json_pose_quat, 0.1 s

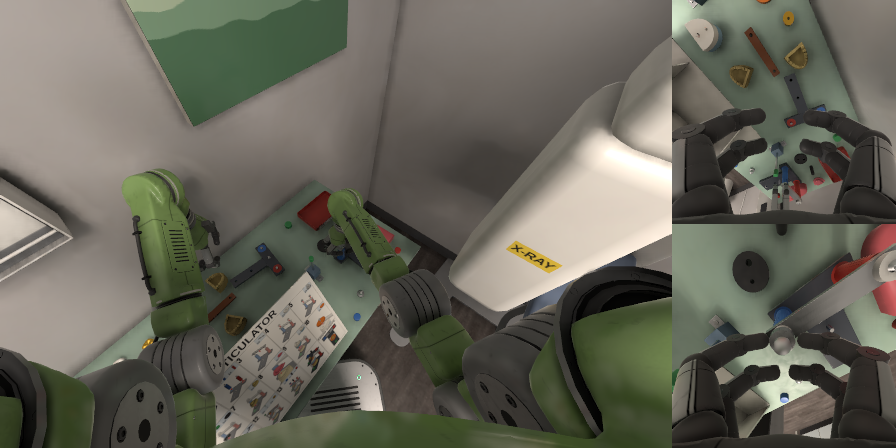R 506 -81 902, -1 0 -100, 13 -99 0, 27, tips 19 -22 131, 18 21 130, -18 12 126, -18 -12 126. L 451 292 1063, 1 0 -100, 99 16 0, 37, tips 18 26 130, 18 -26 131, -18 -26 130, -18 26 130. Base. Head -7 56. Camera 104 -7 1662, 56 -7 -83, -12 -99 0
{"right": {"position": [0.506, -0.081, 0.902], "rotation": [0.002, -0.998, -0.063, 0.003], "gripper": 0.027, "thumb": [0.019, -0.022, 0.131], "index": [0.018, 0.021, 0.130], "middle": [-0.018, 0.012, 0.126], "ring": [-0.018, -0.012, 0.126]}, "left": {"position": [0.451, 0.292, 1.063], "rotation": [0.003, 0.650, 0.760, 0.001], "gripper": 0.037, "thumb": [0.018, 0.026, 0.130], "index": [0.018, -0.026, 0.131], "middle": [-0.018, -0.026, 0.130], "ring": [-0.018, 0.026, 0.130]}, "base": [0.000, 0.000, 0.000], "head": [-0.120, 0.972]}

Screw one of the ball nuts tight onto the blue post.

{"right": {"position": [0.510, -0.089, 0.903], "rotation": [0.000, -0.952, -0.307, -0.001], "gripper": 0.032, "thumb": [0.019, -0.024, 0.131], "index": [0.018, 0.023, 0.131], "middle": [-0.018, 0.022, 0.130], "ring": [-0.018, -0.022, 0.130]}, "left": {"gripper": 0.036, "thumb": [0.018, 0.026, 0.129], "index": [0.018, -0.026, 0.130], "middle": [-0.018, -0.025, 0.130]}}
